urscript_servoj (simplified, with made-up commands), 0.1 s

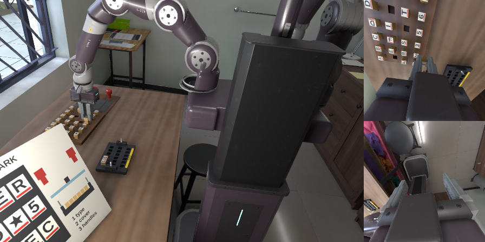R joints -5 -5 22 129 0 34 5, 306 -167 279, 0 0 -100, 0 -100 0, 94. L joints 86 44 25 84 1 25 -91, 90 614 93, 1 1 -100, -7 -100 -1, 16. Torso joints 786. Base. Camera -739 223 661, 84 1 -54, 8 -99 10
right: servoj([-0.0818, -0.0812, 0.3867, 2.2466, -0.0005, 0.5905, 0.0819])
right: rq_move(0)
left: servoj([1.5026, 0.7752, 0.4410, 1.4693, 0.0127, 0.4448, -1.5818])
left: rq_move(211)
set_torso([0.786])
set_base([0.000, 0.000, 0.0000])

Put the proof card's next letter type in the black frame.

right: servoj([-0.0821, -0.0817, 0.3867, 2.2470, 0.0008, 0.5902, 0.0812])
left: servoj([1.5992, 0.6853, 0.5055, 1.5939, 0.0003, 0.3579, -1.6410])
left: rq_move(219)
set_base([0.000, 0.000, -0.0001])
